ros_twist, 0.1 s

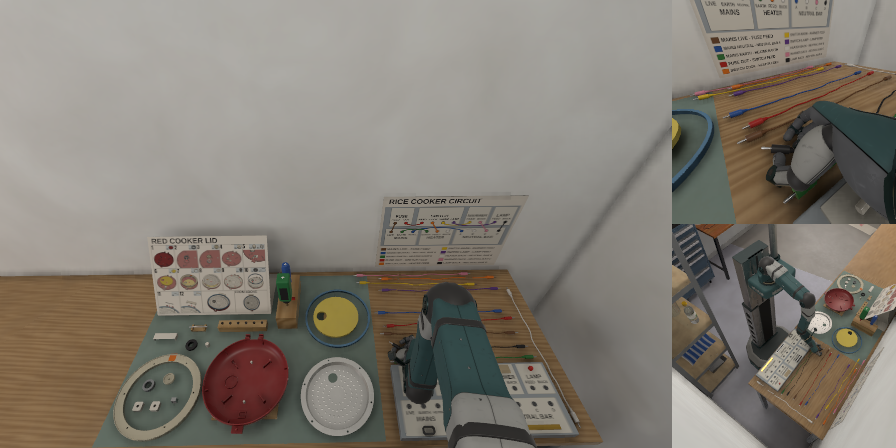R 566 29 -2, 48 50 -72, 73 -69 0, 13, tips 18 27 106, 18 67 107, 6 43 72. Base. Camera 23 182 1026, 74 8 -66, 10 -99 0

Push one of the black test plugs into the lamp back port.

twist: {linear: {x: 0.000, y: 0.000, z: 0.000}, angular: {x: 0.00, y: 0.00, z: 0.00}}
gripper: {position: 0.012}
thumb: {thumb_x: 0.000, thumb_y: 0.000, thumb_z: 0.000}
index: {index_x: 0.000, index_y: 0.000, index_z: 0.000}
middle: {middle_x: 0.000, middle_y: 0.000, middle_z: 0.010}
cmd_vel: {linear: {x: 0.000, y: 0.000}, angular: {z: 0.00}}
